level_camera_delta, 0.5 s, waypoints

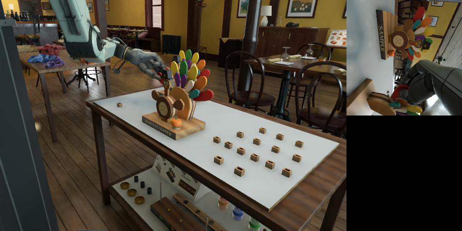R -57 238 1045, 59 46 -66, 76 -4 65, 1, tips 20 46 148, 30 65 150, 8 66 149, -13 52 68. Base. Camera 420, 0 38 93, 100 -1 0

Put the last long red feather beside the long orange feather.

R508506491500500500499t501518494i498490496m499491496r500500499 B500500500
